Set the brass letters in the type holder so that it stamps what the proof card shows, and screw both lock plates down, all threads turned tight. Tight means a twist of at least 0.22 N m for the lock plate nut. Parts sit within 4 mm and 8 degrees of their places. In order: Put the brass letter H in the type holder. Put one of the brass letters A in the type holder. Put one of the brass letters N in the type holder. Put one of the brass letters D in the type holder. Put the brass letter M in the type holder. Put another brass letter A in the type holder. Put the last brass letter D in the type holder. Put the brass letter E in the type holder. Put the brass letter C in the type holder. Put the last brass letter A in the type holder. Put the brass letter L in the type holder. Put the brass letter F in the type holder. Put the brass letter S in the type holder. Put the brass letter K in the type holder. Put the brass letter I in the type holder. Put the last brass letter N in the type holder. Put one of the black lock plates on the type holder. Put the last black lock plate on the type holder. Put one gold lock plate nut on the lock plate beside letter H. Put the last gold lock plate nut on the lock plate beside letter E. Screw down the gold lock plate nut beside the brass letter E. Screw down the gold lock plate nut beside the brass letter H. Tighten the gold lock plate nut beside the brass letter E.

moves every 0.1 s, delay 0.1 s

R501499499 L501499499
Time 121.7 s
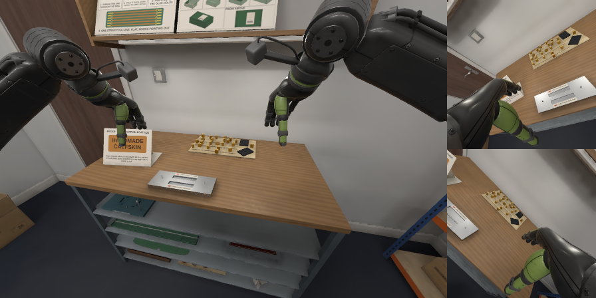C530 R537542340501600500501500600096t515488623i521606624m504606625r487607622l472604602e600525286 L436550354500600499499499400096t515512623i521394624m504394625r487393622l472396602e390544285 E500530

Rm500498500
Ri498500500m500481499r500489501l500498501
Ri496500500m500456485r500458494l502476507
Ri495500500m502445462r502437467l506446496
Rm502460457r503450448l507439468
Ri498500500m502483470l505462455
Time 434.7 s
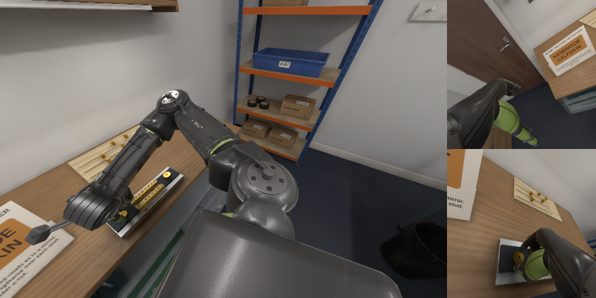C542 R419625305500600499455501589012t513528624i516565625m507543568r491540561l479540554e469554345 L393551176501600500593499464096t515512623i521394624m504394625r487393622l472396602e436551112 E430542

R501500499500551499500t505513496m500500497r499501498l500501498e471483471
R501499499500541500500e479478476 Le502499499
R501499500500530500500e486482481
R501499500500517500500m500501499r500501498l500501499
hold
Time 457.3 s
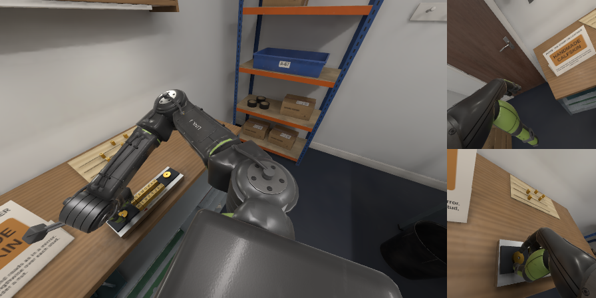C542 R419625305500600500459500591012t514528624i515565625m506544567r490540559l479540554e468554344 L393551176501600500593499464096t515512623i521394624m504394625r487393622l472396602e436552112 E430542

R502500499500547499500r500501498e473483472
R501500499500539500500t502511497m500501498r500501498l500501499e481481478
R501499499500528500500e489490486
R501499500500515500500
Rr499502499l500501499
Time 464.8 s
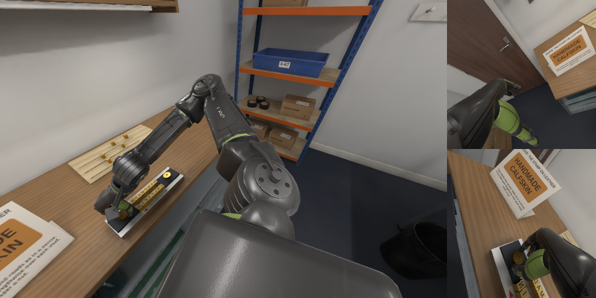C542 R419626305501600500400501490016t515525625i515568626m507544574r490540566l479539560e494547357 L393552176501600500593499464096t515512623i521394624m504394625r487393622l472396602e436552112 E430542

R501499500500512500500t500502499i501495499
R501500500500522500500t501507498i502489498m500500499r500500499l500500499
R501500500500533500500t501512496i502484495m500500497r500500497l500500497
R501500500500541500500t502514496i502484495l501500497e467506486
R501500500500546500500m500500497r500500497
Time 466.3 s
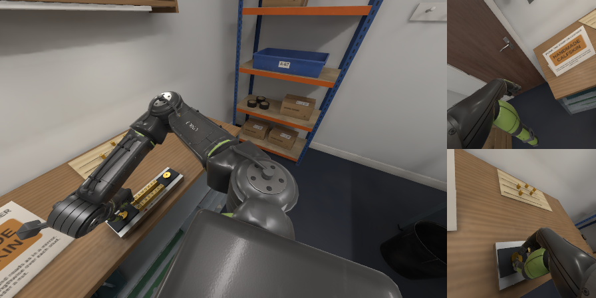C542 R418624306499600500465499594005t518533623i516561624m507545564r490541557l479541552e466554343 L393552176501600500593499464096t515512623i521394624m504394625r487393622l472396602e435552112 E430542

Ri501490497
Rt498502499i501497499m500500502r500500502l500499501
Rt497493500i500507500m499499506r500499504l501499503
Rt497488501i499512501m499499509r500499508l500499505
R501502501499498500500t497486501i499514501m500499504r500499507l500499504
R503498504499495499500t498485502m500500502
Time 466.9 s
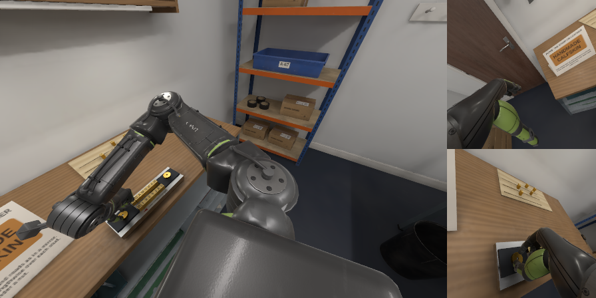C542 R419625306499600500465499594009t516531623i516566625m506544569r490540561l479540554e466554343 L393552176501600500593499464096t515512623i521394624m504394625r487393622l472396602e436552112 E430542

R506493508500489500500i500502500m500500502r500500502l500500502
R510491515500480500500t500499500m500500504
R514493521500472500500m500500503l500500502
R515495523500469500500t501503500e554493528
R516497523500469500500e558495524
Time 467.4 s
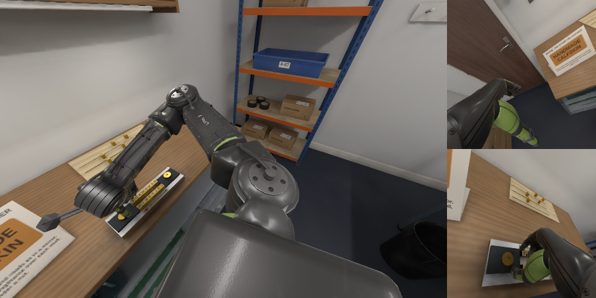C542 R423622312500600500440500580025t515519624i515574625m506543574r490540566l478540558e479551352 L393552176501600500593499464096t515512623i521394624m504394625r487393622l472396602e436552112 E430542

R515498523500469500500l501500501
R515498522500469500500
R515499523500469500500
R515499523500469500500
R514498522500470500500l500499500
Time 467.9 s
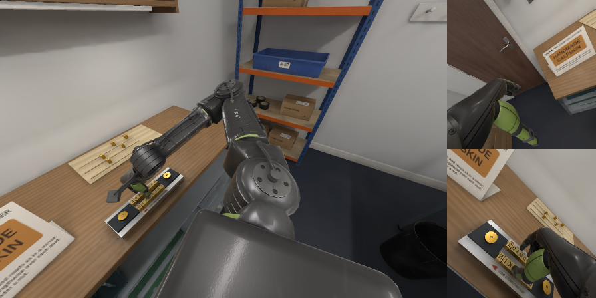C542 R430622323501600500406501533023t515520624i515574625m506543574r490540566l479540559e512552361 L393552176501600500593499464096t515512623i521394624m504394625r487393622l472396602e436552112 E430542

R513499521500471500500
R512499520500472500500
R511499520500473500500
R512499520501472500500
R513499520501472501500
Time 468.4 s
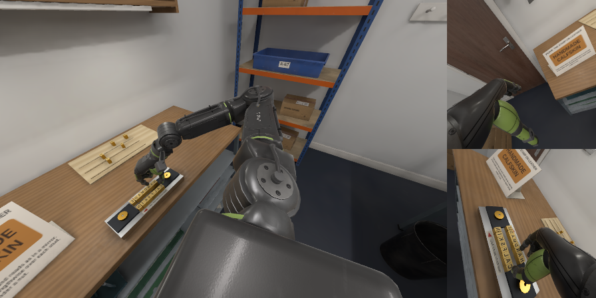C542 R438622335502600500402502480023t515520624i515574625m506543574r490540566l479539559e531556359 L393552176501600500593499464096t515512623i521394624m504394625r487393622l472396602e436552112 E430542

R513501520500472500500
R513503519500472500500
R509503514500477500500 L500500500
R505504508500487500500
R503504503501494500500
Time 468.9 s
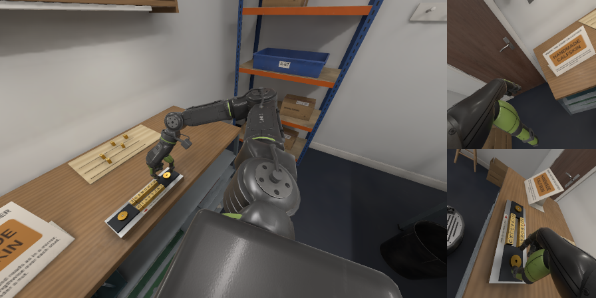C542 R444623345501600501423501436023t515520624i515574625m506543574r490540566l479539559e532556359 L393552176501600500593499464096t515512623i521394624m504394625r487393622l472396602e436552111 E430542

hold
hold
R500499500
hold
R500500499499495500500t500503500i500497500
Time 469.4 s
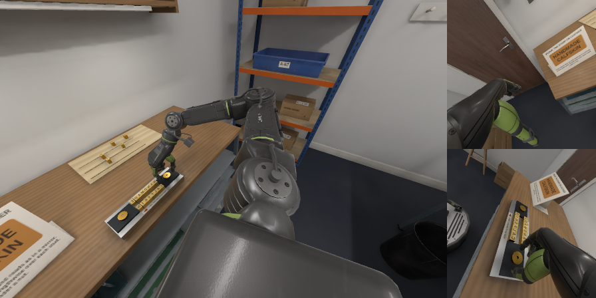C542 R445624346501600502427502432023t515520624i515574625m506543574r490540566l479539559e532556359 L393552176501600500593499464096t515512623i521394624m504394625r487393622l472396602e436552111 E430542

R499501499499486500500t500507499i501493499m500500498r500500498l500501499
R499502499500473499500t500503500i500497500m499500500r499500500l500501500
R500502499501459499500t500498500i500502500m500500501r500500501l500500501
R500502499500451500500m500500501r500500501e452495502
R499501499500448500500
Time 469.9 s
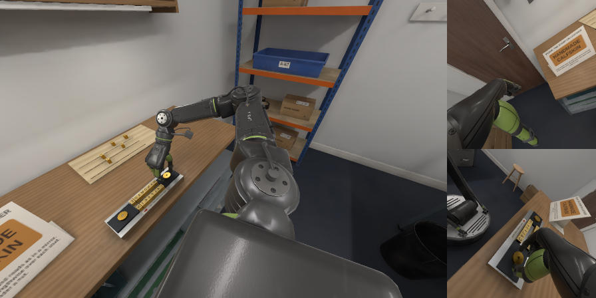C542 R445625345501600502468502405020t515523624i516571625m506543574r490540566l478539560e521555361 L393552176501600500593499464096t515512623i521394624m504394625r487393622l472396602e436552111 E430542

R500501499500447500500e451494495
R501502499500446499500
R500500500501446499500
R501500499501447499500e464496490
R501501500501447499500
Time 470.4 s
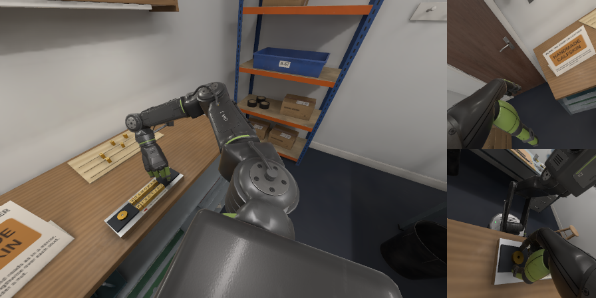C542 R445625345500600501563500422022t515521624i515573625m506543574r490540566l478539560e497553358 L393551176501600500593499464096t515512623i521394624m504394625r487393622l472396602e435552112 E430542

R501501500501447500500e476493491
R501501500501453500500
R501501500501463500500
R501501501500477500500
R501501501500490500500
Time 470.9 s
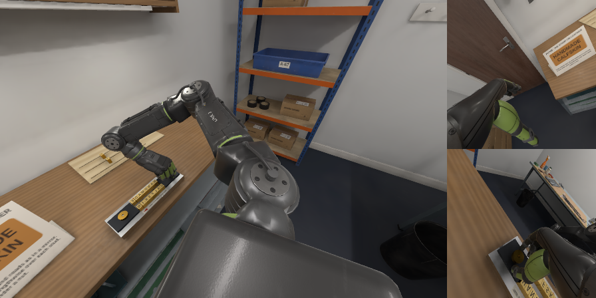C542 R445626345500600500600500495022t515521624i515572625m506543574r490540566l478539560e486550355 L393552176501600500593499464096t515512623i521394624m504394625r487393622l472396602e436552112 E430542

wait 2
Ri499500501
R501500501t500505500i500496500
R501500502501502501500
R501500502500504502500i500494500
R501500501500504502500t500504500
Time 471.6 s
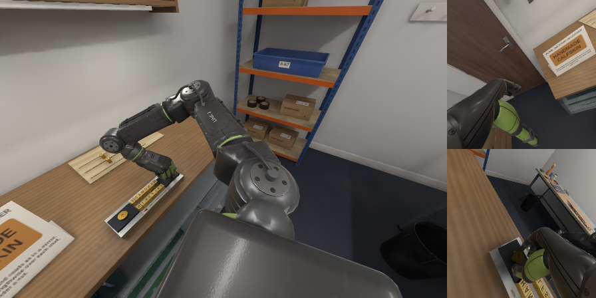C542 R445626345501600501600499499018t515525624i515571625m506543574r490540566l478539560e485550354 L393552176501600500593499464096t515512623i521394624m504394625r487393622l472396602e436552112 E430542

R501500501500506501500i500495500
R500500500500510500500t500499500i501493500
R500500500500519500500t500503499i500495499l501500499
R500501500500530501500t501509498i501490497m500500498r500500498l501500498e507503503
R500501501500541501500t502515496i502486495m500500497r500500497l501500497
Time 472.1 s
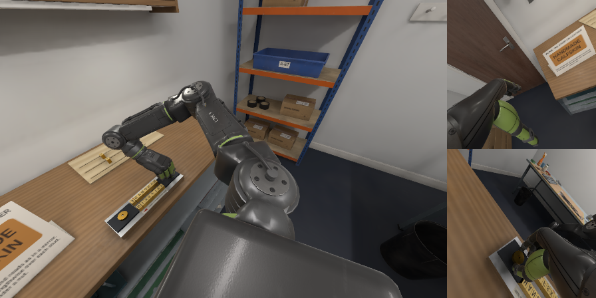C542 R445626346500600501598500481015t515526624i515567626m506543574r490540566l479539560e487551355 L393552176501600500593499464096t515512623i521394624m504394625r487393622l472396602e436552112 E430542

R500500501500548501500t503515496m500500497r500500497e519503507
R500500501500552501500i501487496m500500497r500500497l501500497
R501500501500553501500m500500497r500500497
R501500501500552501500m500500497r500500497l500500498e537502509
R501500500500552501500t504514497i502487497m500500497r500500497l500500498
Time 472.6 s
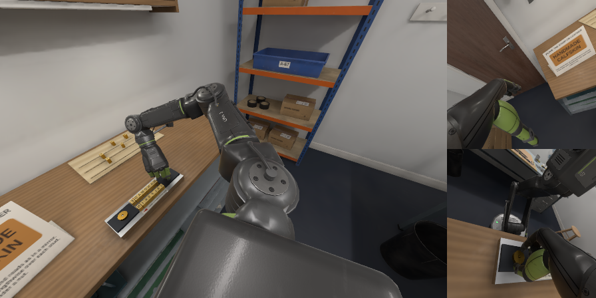C542 R445626346501600502548501412012t514528624i515565625m506544570r490540562l479539556e498553359 L393552176501600500593499464096t515512623i521394624m504394625r487393622l472396602e436552112 E430542

R501500500500553501500
R501500501500553501500m500500497r500501497l500501498
R501500501500552501500
R501500501500552501500m500500497l500501498
R501500500500549501500
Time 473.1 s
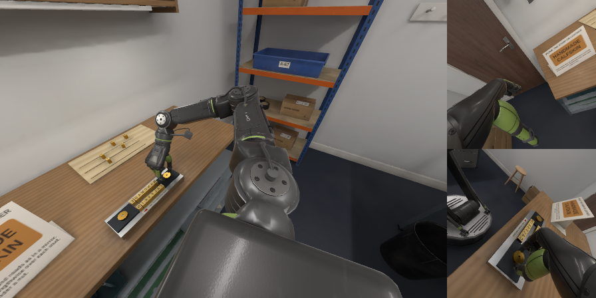C542 R444626346502600501453502412012t514528624i515565625m506544565r490540558l479540553e522556361 L393552176501600500593499464096t515512623i521394624m504394625r487393622l472396602e436552112 E430542

R502500500500543501500m500501498r500501499l500501499
R502500500500539500500
R501500499500537500500
R501500499501535500500t505513496m500501500r499502499l500501500
R501500499501533500500
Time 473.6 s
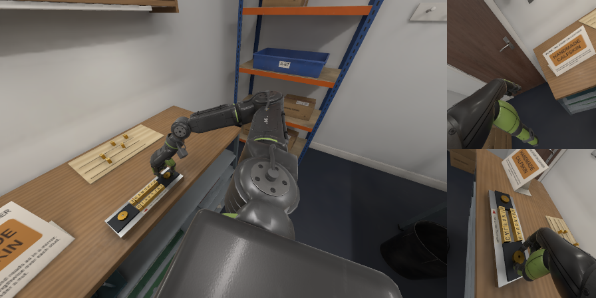C542 R445626346502600500403502474012t514528624i515566625m506545563r490541557l478541551e539559358 L393552176501600500593499464096t515512623i521394624m504394625r487393622l472396602e436552112 E430542

R501500499501534500500
R501500499501535500500
R501500499501536500500
R500500499500540500500
R500500499500544499500
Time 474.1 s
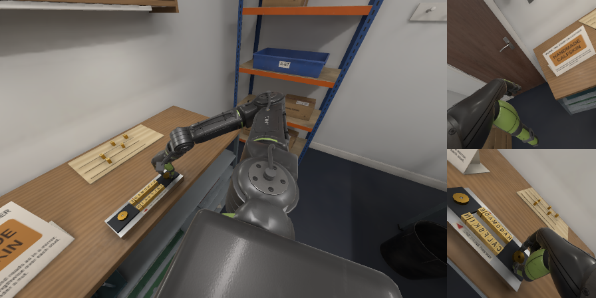C542 R445626346501600500408501539012t516528624i515566625m506545563r490543556l478542551e538559358 L393552176501600500593499464096t515512623i521394624m504394625r487393622l472396602e435552112 E430542

R500500499501548499500
R500500499501551499500e442496506
R500500499501546499500
R500500499501536499500
R500500499501523499500
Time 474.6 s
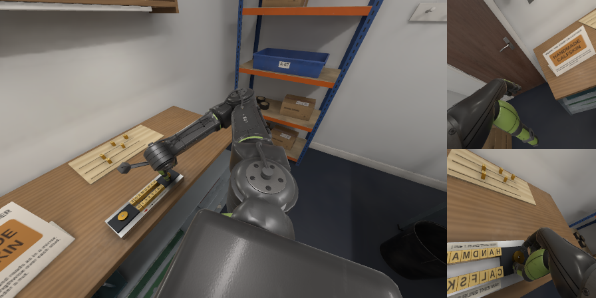C542 R445626346499600499471501596013t516528624i515566625m506545563r490543556l478542551e515558361 L393552176501600500593499464096t515512623i521394624m504394625r487393622l472396602e436552111 E430542

hold
R501500500500502499500
hold
R500500500500500499500
hold
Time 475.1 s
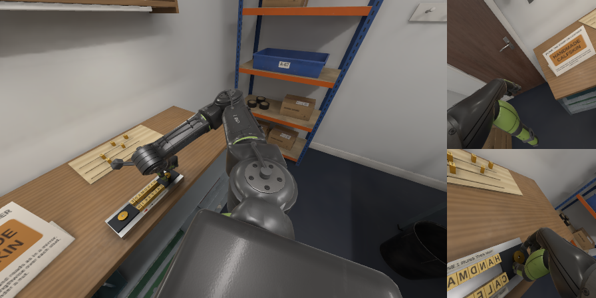C542 R445626346500600500491500600013t516528624i515566625m506545563r490543556l478542551e509558361 L393552176501600500593499464096t515512623i521394624m504394625r487393622l472396602e436552111 E430542

hold
R500500500500496500500t501507498i501493498
R500500500500490500500t500499500i500499500e508496501 Le501500500
R500499500499482500500t500498500i500502500
R500499500499473499500t500496500i501504500
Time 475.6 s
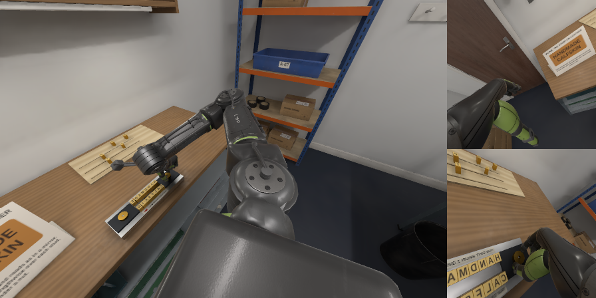C542 R445626346500600500484500599014t516527624i515566625m506545563r490543556l478542551e510557361 L393552176501600500593499464096t515512623i521394624m504394625r487393622l472396602e436552111 E430542

R500500500500462500500t499495500i500505500m500500502r500499502l500499501
R500499500500455500500t499495500i500505500m500499506r501497503l501498505
R502499500500454500500t499498500r500498506l500499503
R501499500499455501500m500500506r500499504l501499505
R500499500499458501500i501500500m500500505l501499504
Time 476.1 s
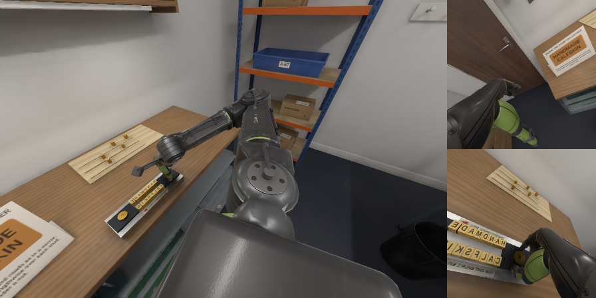C542 R445626346502600500424501565023t516521624i515573625m506544568r490540559l478540555e531558360 L393552176501600500593499464096t515512623i521394624m504394625r487393622l472396602e436552111 E430542

R500499501499463501500i500499500m500499505r500500502
R500499501500465501500r500500502l500500502
R500499501500466501500r500500502
R500499501500466500500r500500502l500500501
R500499501500466500500r500500502
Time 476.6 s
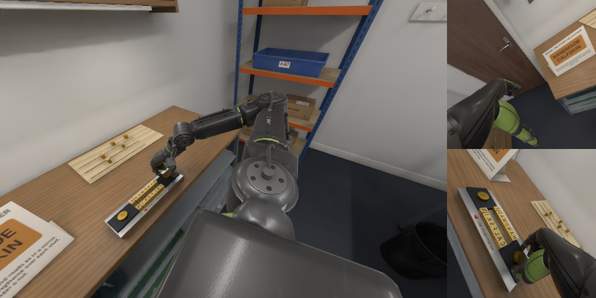C542 R445626346502600501400502499022t515522624i515573625m507543574r490540564l478540559e541559357 L393552176501600500593499464096t515512623i521394624m504394625r487393622l472396602e436552111 E430542

R499500500500465500500r500500502
R499500499500462500500
R499499499500459500500e473496507
R500499499500455500500 Le498501501
R500499499500450500500e458495505 Le497503502
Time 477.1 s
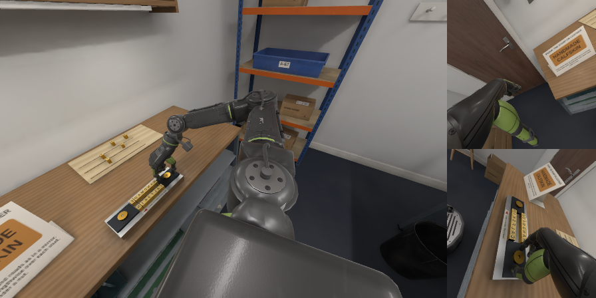C542 R445626346502600501424502435022t515522624i515573625m507543574r490540566l478539559e532558359 L393552176501600500593499464096t515512623i521394624m504394625r487393622l472396602e436552111 E430542

R500500499500446500500
R499499499500445500500
R500501499500445499500e450498496
R501500499501445499500
R501499499501445500500e457495491
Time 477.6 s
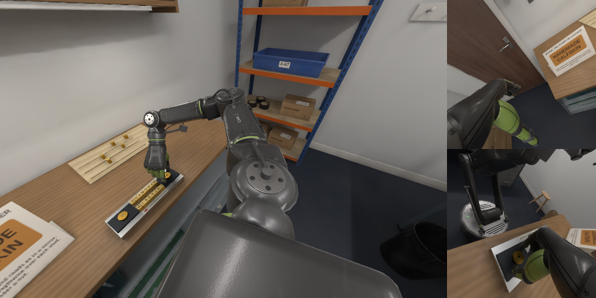C542 R445626345500600501513501401022t515522624i515573625m507543574r490540566l478539559e507557360 L393552176501600500593499464096t515512623i521394624m504394625r487393622l472396602e436552111 E430542

R501500499501445500500
R502500500501445499500
R502500500501445499500i500499500e476495492
R501500501501451500500
R501500501501462500500
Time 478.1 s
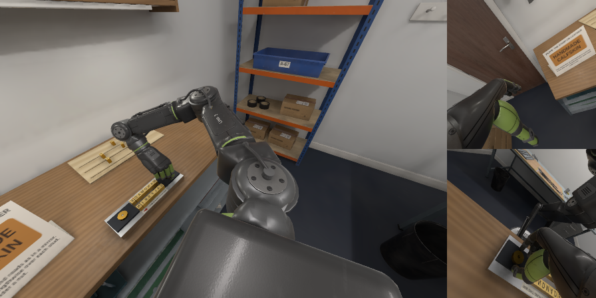C542 R445626345500600500592500461022t515522624i515573625m507543574r490540566l478539559e490555356 L393552176501600500593499464096t515512623i521394624m504394625r487393622l472396602e436552112 E430542

R501501500501477500500
R501500500501490500500
hold
hold
R501500501500502501500t500504500i500495500
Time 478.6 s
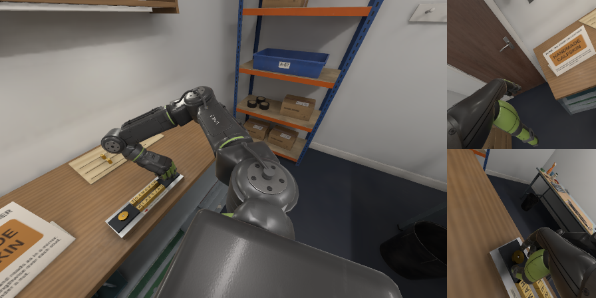C542 R445627346500600501600500499021t515522624i515572625m507543574r490540566l478539559e487554355 L393553176501600500593499464096t515512623i521394624m504394625r487393622l472396602e436552111 E430542

R501500501500503501500
R501500500500503501500i500494500
R501500500500504500500t500503501i501494500
R501500500500508500500i501494500
R500500500500513501500t500504500i501493500e500499500
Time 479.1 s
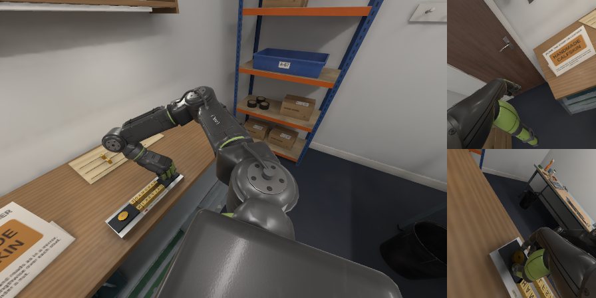C542 R445626346500600501600500494015t515526624i515567626m507543574r490540566l478539559e487555356 L393553176501600500593499464096t515512623i521394624m504394625r487393622l472396602e436552111 E430542

R500500500500524501500i500495499
R500501500500535501500t501509498i501490497m500500498r500500498l501500498
R500501500499544500500t502514496i502485495m500500497r500500497
R500501500499550501500t502514496m500500497r500500497l501500497e522504507
R500500500500553501500m500500497r500500497
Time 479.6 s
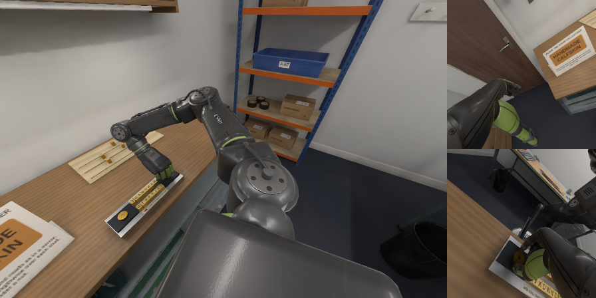C542 R445626346500600501584501445013t514527625i516565626m507543572r490540564l479539558e491556357 L393552176501600500593499464096t515512623i521394624m504394625r487393622l472396602e435552112 E430542

R500500500500553501500m500500497r500500497l500500498 L501499500
R500500501500553501500t503514496m500500497r500500497l500500498e540501507
R500500501500553501500m500500497r500500497l500500498
R500500501499553501500
R501500501499553501500i501486496m500500497r500501497l500501498
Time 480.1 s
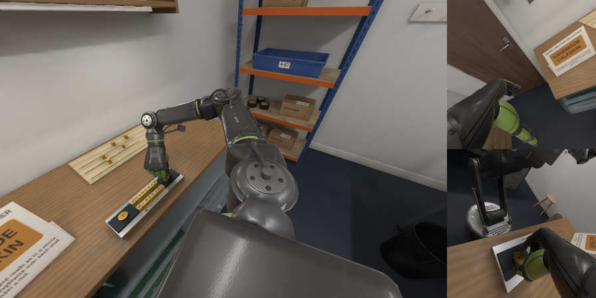C542 R445627345501600502500502400012t515527624i516565626m507544567r490540560l479540555e510557361 L393552176501600500593499464096t515512623i521394624m504394625r487393622l472396602e436552111 E430542

R501500501500553501500
R501500501500552500500
R501500501500546500500t503514496m500501498r500501499l500501498
R501500501501541501500
R501500501501538501500
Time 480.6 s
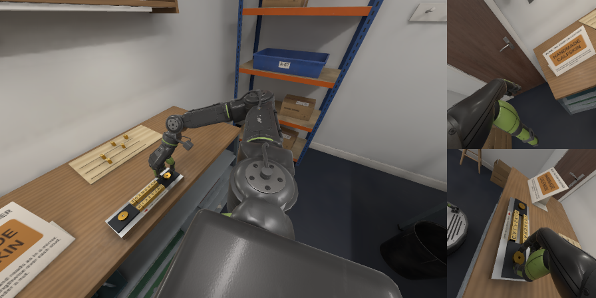C542 R445627346502600500419502442012t515527624i516565626m507544564r490541557l478541552e533558359 L393552176501600500593499464096t515512623i521394624m504394625r487393622l472396602e436552112 E430542

R502500500500536500500m500501499r499501499
R502500500500534500500
R501500500500534500500
R501500500500535499500
R502500500501536499500
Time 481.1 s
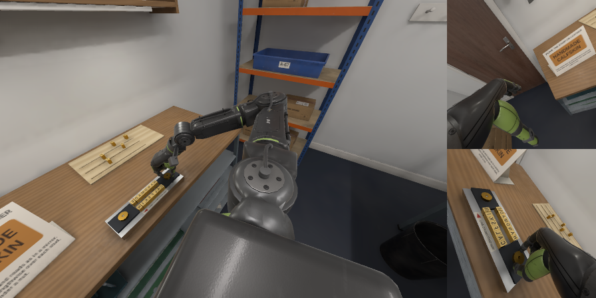C542 R445627346501600499400501506013t515527624i515565626m507545562r490542556l478541551e541559357 L393552176501600500593499464096t515512623i521394624m504394625r487393622l472396602e436552111 E430542

R501500500501538499500
R501500500501542499500
R501500499501547499500
R501501499500550499500
R501501499500550499500e443491504 Le500500501
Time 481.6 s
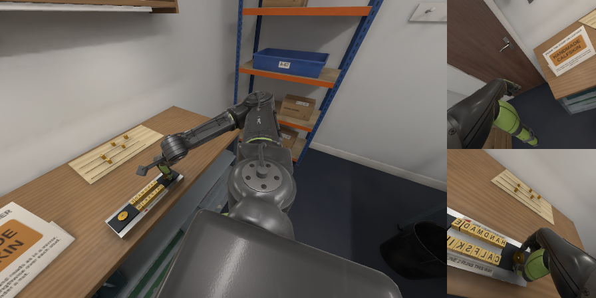C542 R445626346500600499432501573013t515528624i515565626m507545562r490542556l478541551e529560360 L393552176501600500593499464096t515512623i521394624m504394625r487393622l472396602e436552112 E430542

R501500499501542499500t504513497r500501500
R501500499501530498500
R501500499500516498500
hold
R501500499500501499500
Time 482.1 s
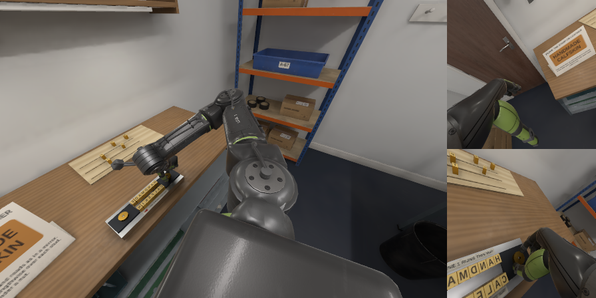C542 R445627346500600500490500600013t515527624i515565626m507545562r490543556l478541551e509558361 L393553176501600500593499464096t515512623i521394624m504394625r487393622l472396602e436553112 E430542

hold
hold
R501500499499496499500t503510498i501489497
R501500499499490499500t501503499i500496499
R501500499499481500500t500499500i500501500
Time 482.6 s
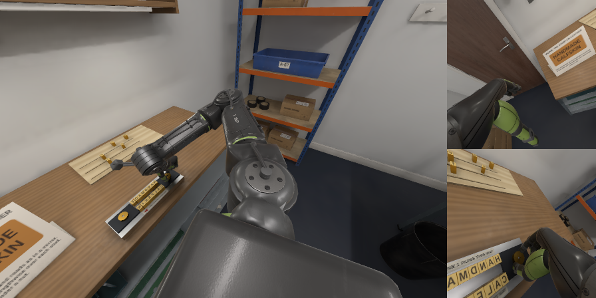C542 R445627346500600500489500599013t516527624i515565626m507545562r490543556l478541551e509558361 L393553176501600500593499464096t515512623i521394624m504394625r487393622l472396602e436553111 E430542

R501500499499473500500t499497500i501503500
R500500500500463500500t499495500i501504500
R500500500500455500500t499494500i501506500m500499505r500498503l500500503
R501499500500453500500t499497500i500506500m500498507r500497504l500499503
R501499500500454500500m500498507r500498506l501498506
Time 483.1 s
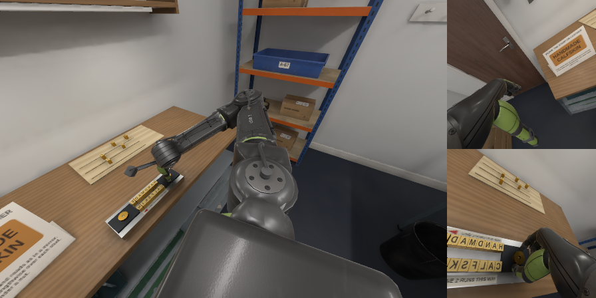C542 R445627346502600500437501578020t515523624i515570626m507545564r490542557l478541551e526558360 L393553176501600500593499464096t515512623i521394624m504394625r487393622l472396602e436553112 E430542

R501500501499457501500m499500506l500499504
R500499501499462501500i500499500m499500505l500500503e522504494
R500499501500465501500r500500502l500500502
R499499500500466501500m500500502r500500502
R500499501500466500500i500498500r500500502
